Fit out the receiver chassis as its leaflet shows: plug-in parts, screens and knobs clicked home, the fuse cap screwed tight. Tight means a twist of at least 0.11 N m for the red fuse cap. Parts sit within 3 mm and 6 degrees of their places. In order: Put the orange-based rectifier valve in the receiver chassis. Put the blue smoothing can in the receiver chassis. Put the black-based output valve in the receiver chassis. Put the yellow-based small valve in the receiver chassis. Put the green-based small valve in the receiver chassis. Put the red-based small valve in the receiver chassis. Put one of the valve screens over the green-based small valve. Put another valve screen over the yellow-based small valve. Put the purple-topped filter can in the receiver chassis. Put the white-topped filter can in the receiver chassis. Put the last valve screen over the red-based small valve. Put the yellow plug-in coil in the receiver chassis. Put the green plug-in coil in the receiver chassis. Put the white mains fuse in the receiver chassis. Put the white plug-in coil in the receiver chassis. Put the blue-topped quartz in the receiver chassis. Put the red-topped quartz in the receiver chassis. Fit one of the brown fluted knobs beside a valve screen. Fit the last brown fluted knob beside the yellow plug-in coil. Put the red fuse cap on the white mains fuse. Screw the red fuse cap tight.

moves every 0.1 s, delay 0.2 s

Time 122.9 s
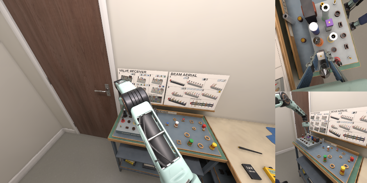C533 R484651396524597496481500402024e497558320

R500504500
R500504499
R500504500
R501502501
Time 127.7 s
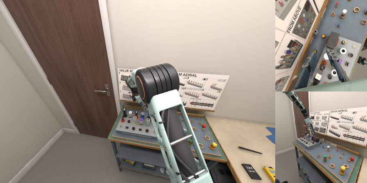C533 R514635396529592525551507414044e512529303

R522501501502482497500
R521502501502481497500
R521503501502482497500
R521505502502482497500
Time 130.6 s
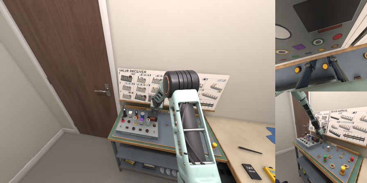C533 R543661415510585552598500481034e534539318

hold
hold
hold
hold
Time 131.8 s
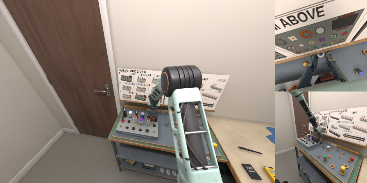C533 R532650410510585552598500481026e528531310

R457472481
R457472481e488485476
R458472482
R457471482
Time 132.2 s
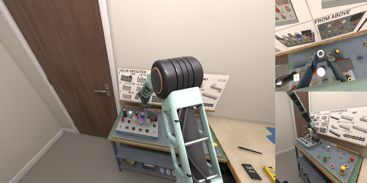C533 R513638402510585552598500481026e520523299

R456472481
R456472481
R457473481
R455474481
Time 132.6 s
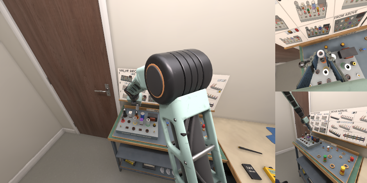C533 R497627395510585552598500481026e517520291

R454478480
R458486482
R462496484
R474511489
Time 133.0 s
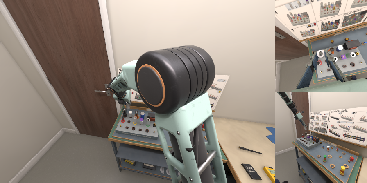C533 R476616385510585552598500481026e511518284

R484525494
R494534498
R498535499
R500528499
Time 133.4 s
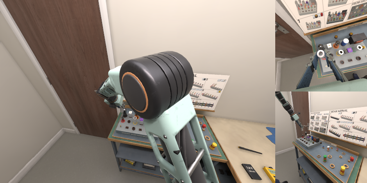C533 R468625382510585552598500481026e505521285

R501518500
R501508500
hold
hold
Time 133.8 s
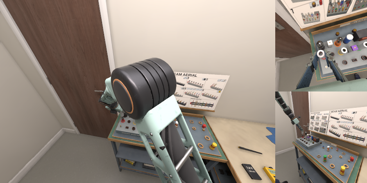C533 R468634382510585552598500481026e501523288

R500502500
R500507500
R500512500
R500516500
R500518500
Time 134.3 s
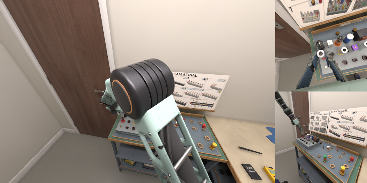C533 R468636382510585552598500481026e500525288

R500517500
R500515499
R500513499
R500509500
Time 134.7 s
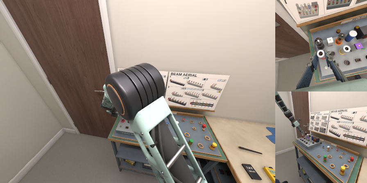C533 R468644382510585552598500481026e497527290

R500506500
R500503500
hold
hold
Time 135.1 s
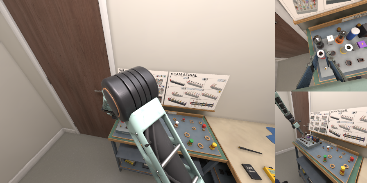C533 R468647382510585552598500481026e495529291

R500504500
R500509500
R500511500
R500512499
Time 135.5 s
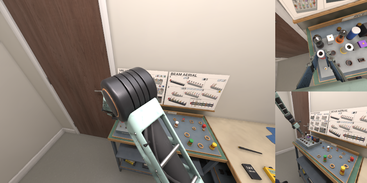C533 R468649382510585552598500481026e494530291

R500516499
R501519499
R501522498
R501525498
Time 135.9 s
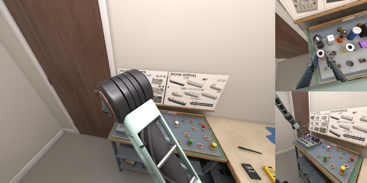C533 R467649383510584554598500482026e492531292

R501524496
hold
R500513501
hold
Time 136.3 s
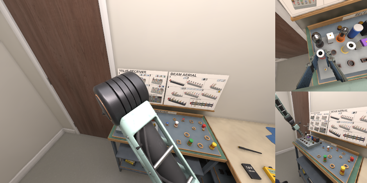C533 R467652382510584553598500481026e491532292

R500512501
R500506500
R500500500
R500499500
hold
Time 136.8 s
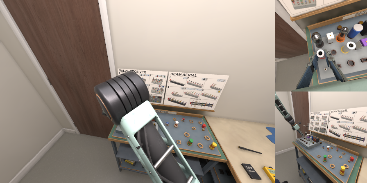C533 R468652382510584553598500481026e492531291

hold
R500499500500500500510
hold
hold
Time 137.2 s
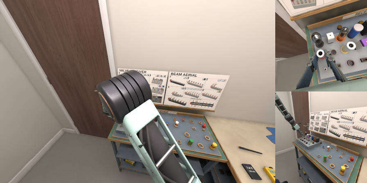C533 R468652381510585552598500481026e492531291

hold
hold
hold
R500492500
R500483500
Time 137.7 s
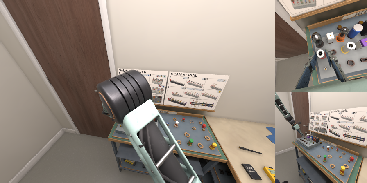C533 R468652381510585552598500481036e492531291

R502474499
R506471498
R519475495
R532482491499500500500
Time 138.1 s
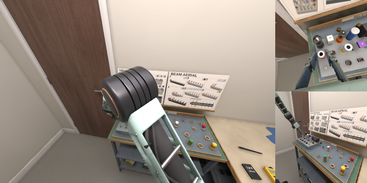C533 R468643381510585552598500481036e498526289

R545491488498500500500
R551498486497500501500
R553502485495500501500
R552504485494501500505
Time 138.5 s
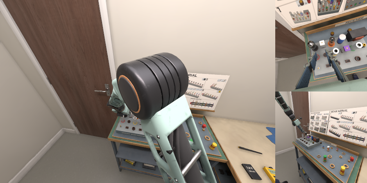C533 R483637377509586551598500482036e510518283

R552505485494501500500
R552505484494500501500
R553504484493500501500
R552504485493500501500
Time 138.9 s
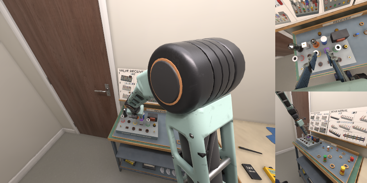C533 R506638370508589544598500481041e523513281

R552504485493500501500
R552504484493500501500
R552504484494500501500
R553504485494500501500
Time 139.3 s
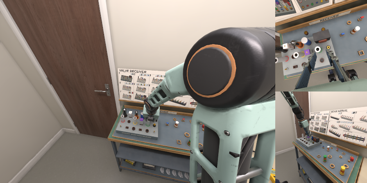C533 R529640363506593536598501481041e535511279

R553504485493500501500
R554504485493500501500
R552504485494500500500
R552504484494500500500
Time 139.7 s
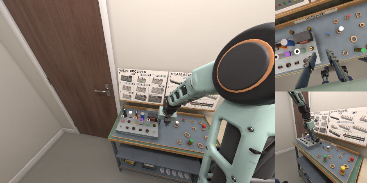C533 R551642357504596527598501481041e544511278

R553504484494500501500
R552504485494500501500
R553504484494500500500
R552504484494500500500
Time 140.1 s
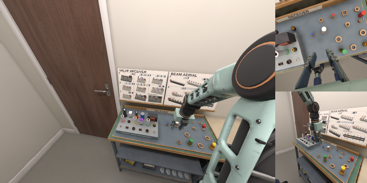C533 R574643350502598518598501481041e553513279

R552504484494500501500
R552504485493500501500
R552504485494500500500
R552505484495500500500
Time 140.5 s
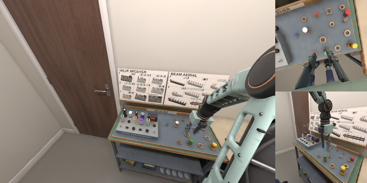C533 R597645343501600509598501481041e564517283

R552506484496500500500e529514505
R551509485496500500500e529515504
R542513488
R532517491
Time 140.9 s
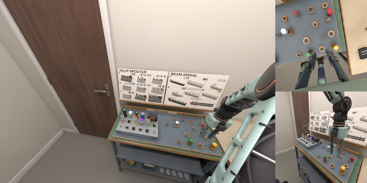C533 R619648336499600502598501482041e576523285

R519516494
R508513497
R502507501
hold
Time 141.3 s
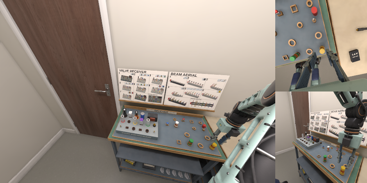C533 R631654333499600500598501482041e583528287

R500500500
hold
hold
R500506500
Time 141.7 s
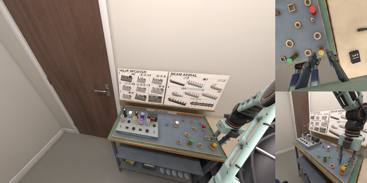C533 R631655333500600500598500482041e583529287

R500513500
R500518500
R499519500500500500491
R499515500
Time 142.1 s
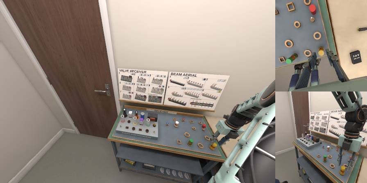C533 R632658333500600500598500481041e584530288

R500509499
R500504499
R500501500
hold
